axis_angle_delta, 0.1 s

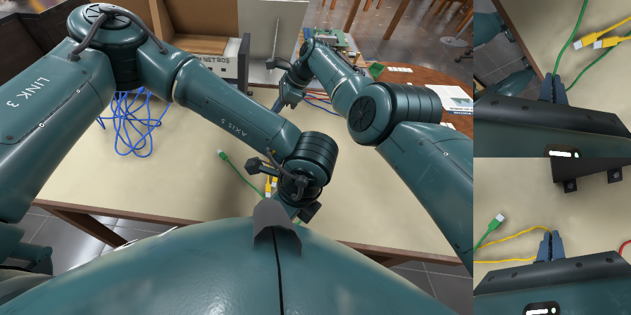R 642 -36 27, 0 36 -93, 100 3 1, 4. L 284 -67 33, 0 -1 -100, 79 -61 1, 4. Base. Head 8 52. Camera 104 11 461, 61 9 -79, 14 -99 0

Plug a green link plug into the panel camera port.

right position: 0.0 0.0 0.0; rotation: -0.18 0.73 0.66 0.1; gripper: 0.0
left position: 0.0 0.0 0.0; rotation: 0.15 0.26 -0.96 0.3; gripper: 0.0
base: 0.0 0.0 0.0
